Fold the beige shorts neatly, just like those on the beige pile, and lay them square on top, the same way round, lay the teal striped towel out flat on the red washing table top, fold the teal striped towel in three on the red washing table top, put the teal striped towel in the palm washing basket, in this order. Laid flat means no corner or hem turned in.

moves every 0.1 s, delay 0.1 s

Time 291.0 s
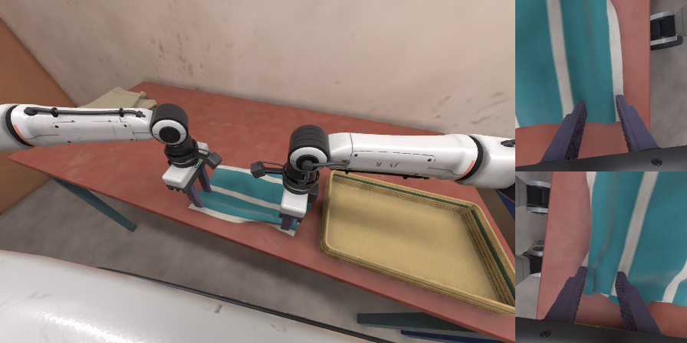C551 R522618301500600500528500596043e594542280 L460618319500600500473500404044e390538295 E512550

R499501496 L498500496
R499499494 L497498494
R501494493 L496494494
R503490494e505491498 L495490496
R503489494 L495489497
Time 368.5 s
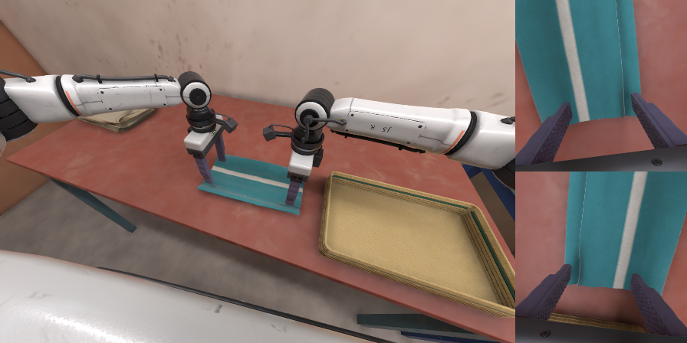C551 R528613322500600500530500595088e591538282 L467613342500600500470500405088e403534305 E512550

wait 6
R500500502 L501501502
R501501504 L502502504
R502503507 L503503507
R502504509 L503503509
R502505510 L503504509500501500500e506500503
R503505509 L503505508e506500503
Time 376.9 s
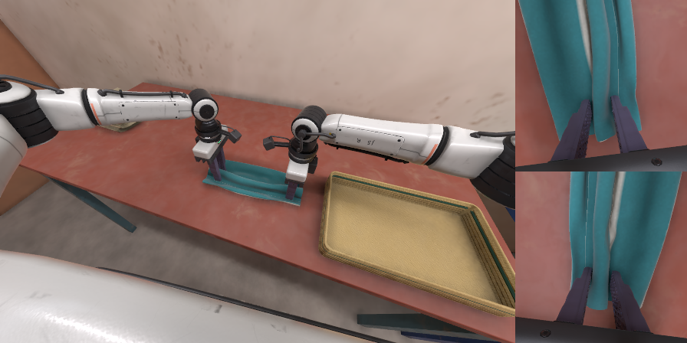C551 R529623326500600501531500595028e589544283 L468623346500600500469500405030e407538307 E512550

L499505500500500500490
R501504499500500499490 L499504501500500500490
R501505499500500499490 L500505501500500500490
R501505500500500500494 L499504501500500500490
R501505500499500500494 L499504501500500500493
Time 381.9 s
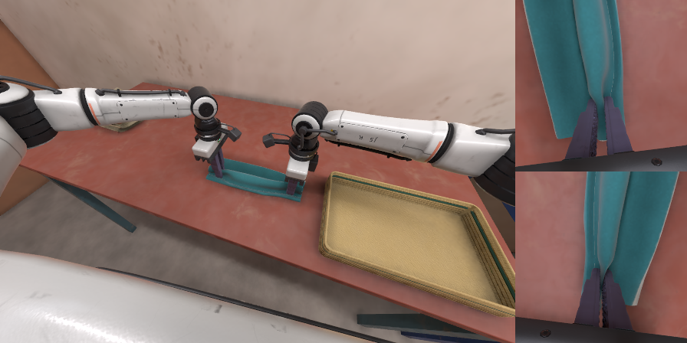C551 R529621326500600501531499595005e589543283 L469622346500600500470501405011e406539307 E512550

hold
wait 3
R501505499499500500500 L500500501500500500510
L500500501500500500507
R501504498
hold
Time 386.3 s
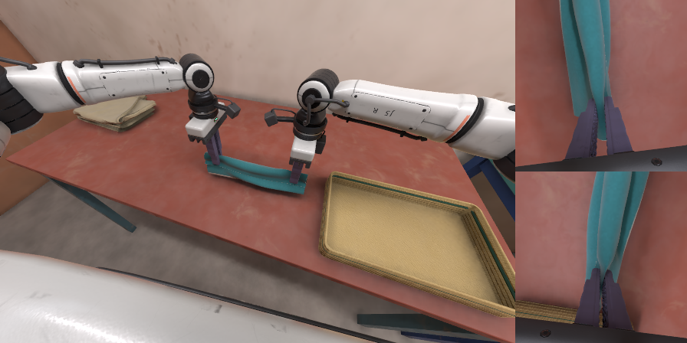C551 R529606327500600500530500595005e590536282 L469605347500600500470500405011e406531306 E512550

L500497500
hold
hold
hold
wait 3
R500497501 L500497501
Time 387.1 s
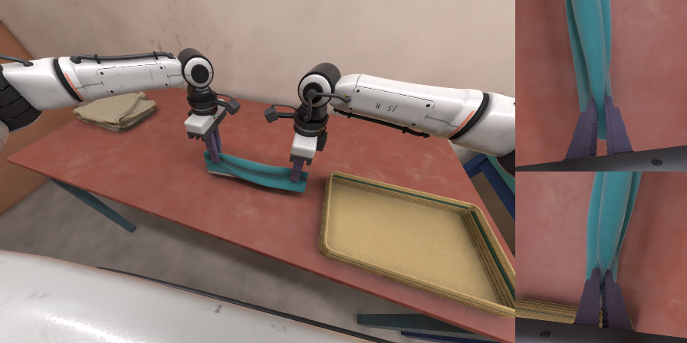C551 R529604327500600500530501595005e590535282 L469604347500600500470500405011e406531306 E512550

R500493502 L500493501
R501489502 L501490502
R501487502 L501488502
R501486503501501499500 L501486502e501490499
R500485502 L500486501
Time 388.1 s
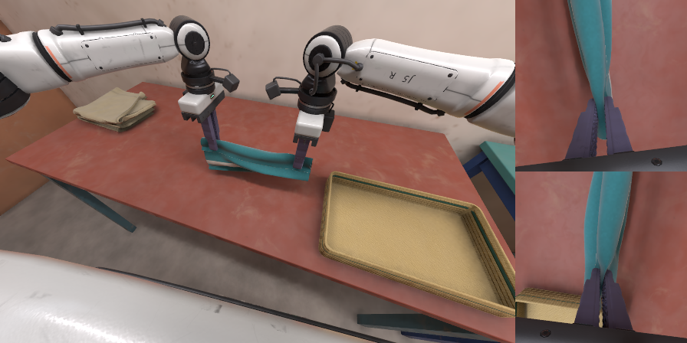C551 R530591329500600500530500595005e589529282 L469591348500600500470500405011e407525306 E512550

R500485500 L500486499
R500486500 L500486500
R500486500 L500486500
R500486500 L500486500
R500486500 L500485500
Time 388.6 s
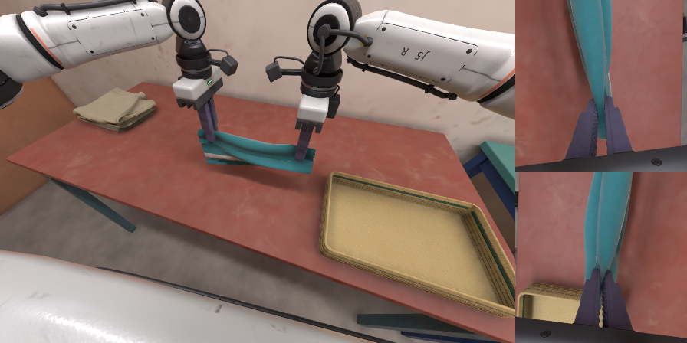C551 R529583329500600500530500595005e588525282 L469583348500600500470500405011e408522306 E512550

R500486500 L500486500
R500486500 L500486500
R500486500 L500485500
R500486500 L500486500
R500488500 L500489500e500493498
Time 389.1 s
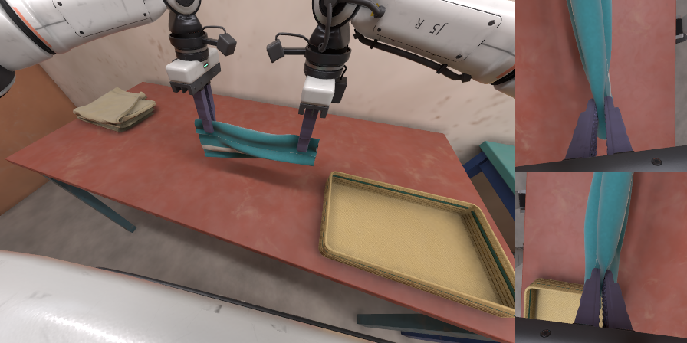C551 R529575329500600500531500595005e587521282 L469574348500600500470500405011e409519305 E512550

R500492500 L500492500e500493498
hold
R500499500
hold
L500500500500500499500
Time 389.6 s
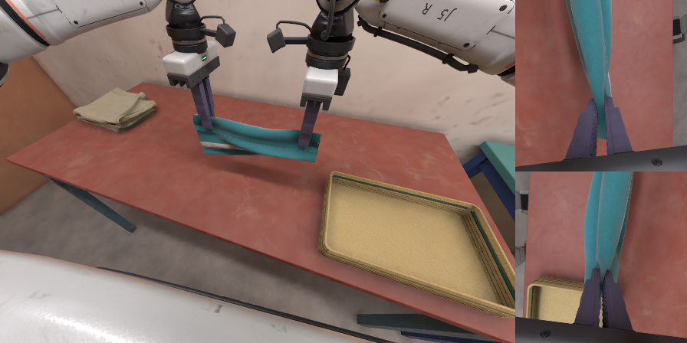C551 R529572329500600500530500595005e586519282 L469572348500600500470500405011e409517305 E512550

hold
hold
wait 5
B500500497
B500500486
B500500470
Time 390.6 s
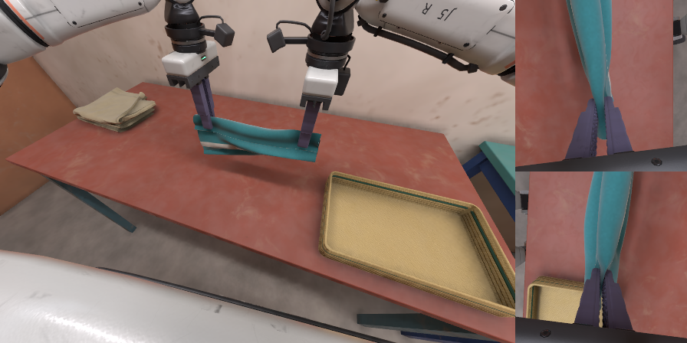C551 R529572329500600500530500595005e586519282 L469572348500600500470500405011e409517305 E512550

R502500500 L502499500 B500500454
B500500443
B500500438
R500500499500501500500 L500500500 B500500438
L500500501501500500500 B500500445
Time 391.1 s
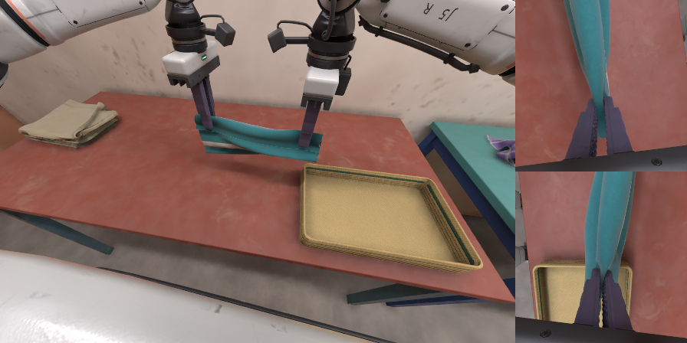C551 R530572329500600500530500595005e586519281 L470572348500600500470500405011e409517305 E512550

R500500500 B500500456
L499500500 B500500471
B500500488
R498500500 L498500499
hold
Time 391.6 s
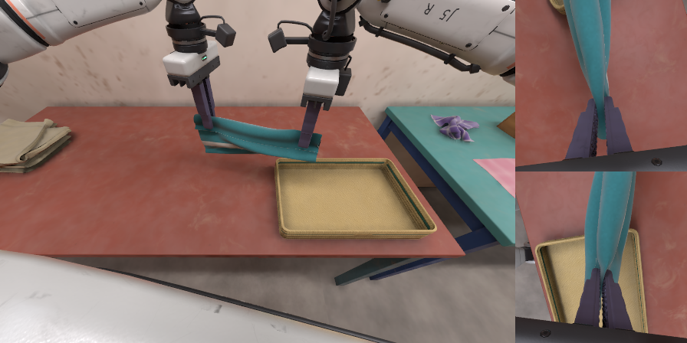C551 R530572329500600500531500595005e586519281 L469572348500600500470500405011e409517305 E512550

hold
R501500500500500500500
hold
hold
hold
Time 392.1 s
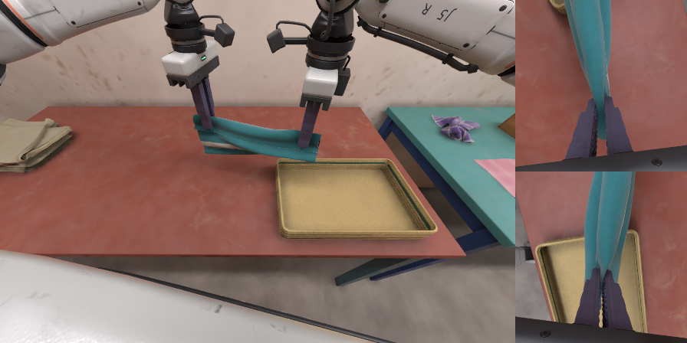C551 R529572329500600500531500595005e586519282 L469572348500600500470501405011e409517305 E512550

R505500500 L505500499
R510500500500499500500 L510500497500499500500
R516500500500498500500 L515501495500498500500
R521500500500498500500 L518501494500497500500
R523501500500497500500 L520501494500497500500
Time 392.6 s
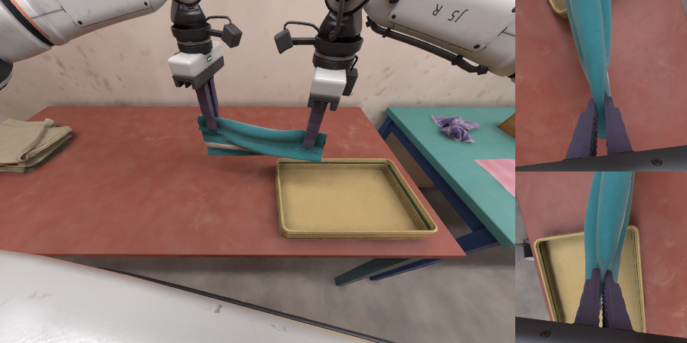C551 R534572329501600500529500596005e589519280 L473572347500600501471501404011e411517306 E512550

R523501499500497500500 L521501494500497500500
R522500499499497500500 L521501494499497500500
R522500500499497500500 L521501494499497500500
R522501500500498500500 L520501494500497500500e514495503
R522501500500498500500 L521500494
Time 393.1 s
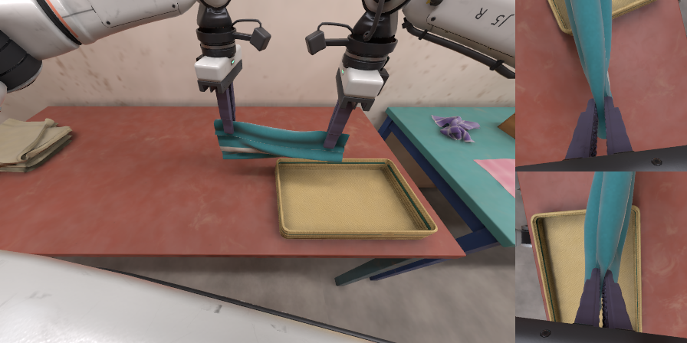C551 R546573328500600500523500597005e598521276 L485573343500600500477500403011e419516309 E512550

R522500500500497500500 L521500494500498499500
R523500500500497500500 L521501494500497500500
R522500500500498500500 L521501494500497500500
R522500500500498500500 L521500493500497500500
R522500500500497499500 L521500494500497500500
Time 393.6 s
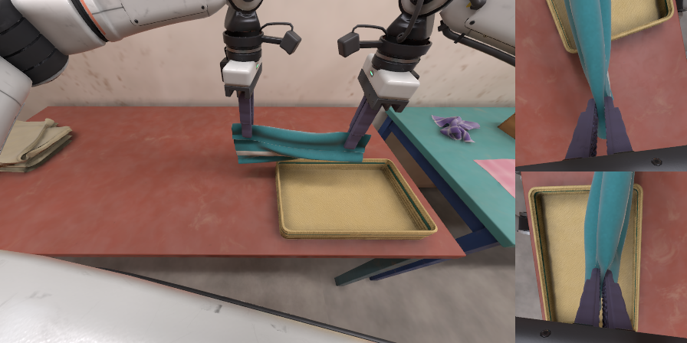C551 R559573328500600500519500598005e605522271 L497573340500600500481500402011e428515310 E512550

R522501500500497499500 L521501494500497500500
R522501500500497500500 L521501494500497499500e516495500
R523501500500497500500 L521500494500497499500e517496500
R522500500500497500500 L521500493500497500500e518499500
R522501500500498500500 L521501494500497500500e519499500
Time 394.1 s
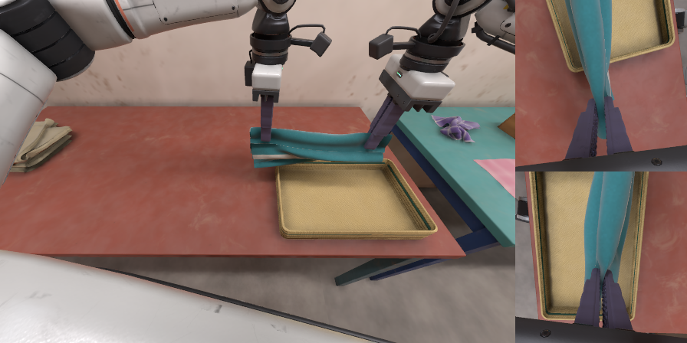C551 R571573328500600500513500599005e611523267 L508573336500600500487500401011e438514311 E512550

R522501500500498500500 L522501494501498500500
R522500499500497500500 L522500494501498500500
R522500499500497499500 L521501494500497500500
R521501500500497499500 L521501494500497499500
R522501500500497500500 L521501494500497499500
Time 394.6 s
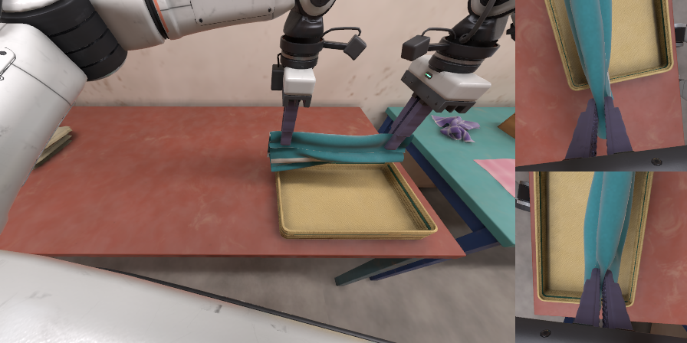C551 R583574328500600500507500600005e616524262 L520574333500600500492500400011e449513310 E512550

R522501500500497500500 L521500494500497500500
R522501500500497500500 L521500494500497500500
R520500500500498500500 L520500494
R516500500500498500500 L517500495500498499500
R512500500 L512500496
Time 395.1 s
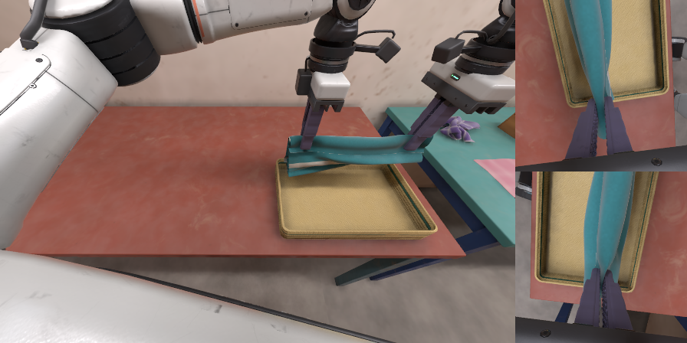C551 R595574328500600500502500600005e619525259 L532574329500600500498500400011e460514308 E512550

R506500500500499499500 L506501498500499500500
hold
L500500500
hold
hold
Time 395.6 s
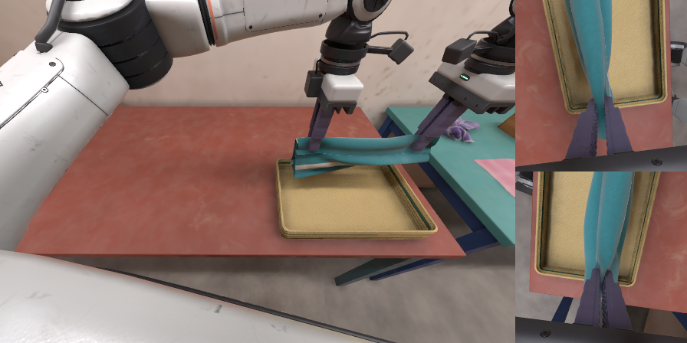C551 R599574328501600500501500600005e620525258 L535574328500600500500500400011e463515308 E512550

E498500
R500500500 E482500
E453500
E422500
E404500
E407500
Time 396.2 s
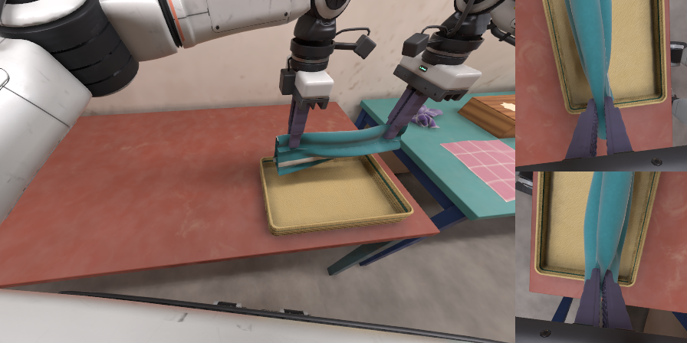C551 R581574342501600500484500599005e613525277 L518574333500600500516500401011e451515300 E502550

E430500
hold
hold
hold
hold
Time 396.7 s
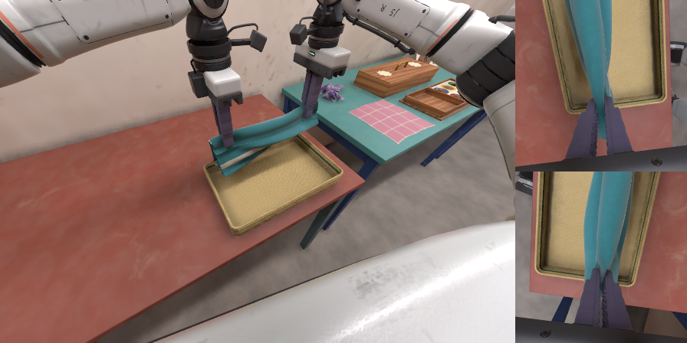C551 R537574363500600500451500587005e590525313 L482574332500600500549500413011e429515279 E482550

hold
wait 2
R500503500 L500503500e500497499
R501506500 L500506500
R501509499 L501509500
R501512499500500501500 L501512500
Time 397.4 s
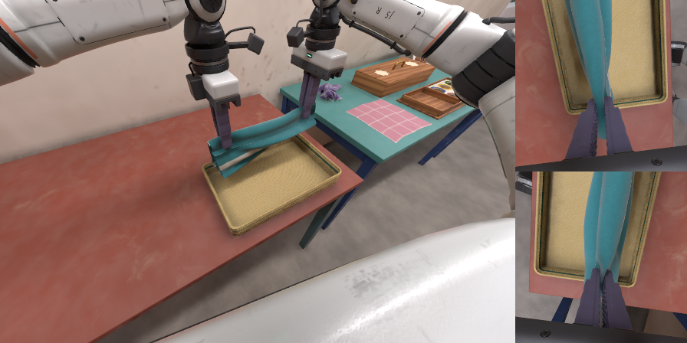C551 R536575363500600500451500587005e589526313 L481575332500600500549500413011e429514278 E482550

R501513500 L501513500
R501513500 L501513500
R501513500 L501513499
R501513500 L501513499
R501513499 L500513500
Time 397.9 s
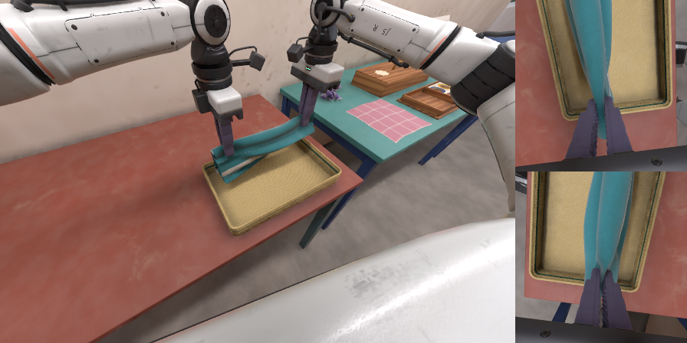C551 R537582363500600500451500587005e591529313 L482582332500600500549500413011e428518279 E482550

R501513499 L500513500
R501512499 L501513499
R501513499 L501513499
R501513500 L501513499
R501513499 L500512499
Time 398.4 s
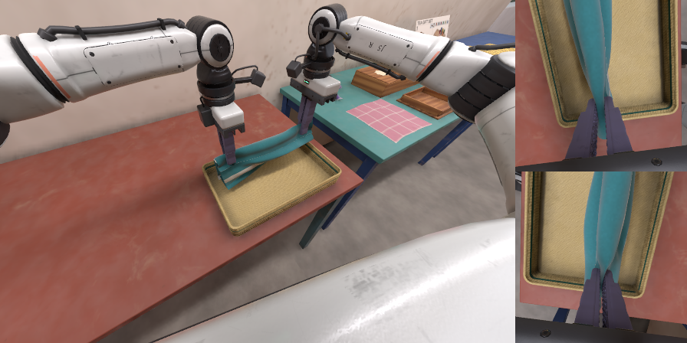C551 R538590363500600500451500587005e593532312 L482590332500600500549500413011e428522280 E482550

R501513499 L500512499
R500512499 L501513499e501503501
R500512499e502502499 L501513499
R501513499e502501499 L501512499
R501513499 L500513498
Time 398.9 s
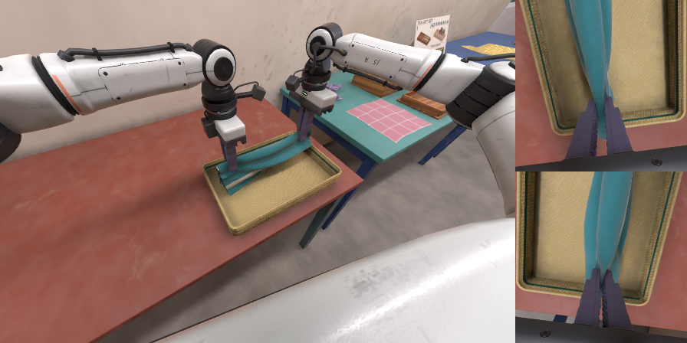C551 R538597362500600500451500587005e594535312 L483597331500600500549500413011e427524280 E482550

R502513498 L501513498
R502512497 L502512497
R502512496 L502512496
R502512495 L502512496
R503511495 L503512495
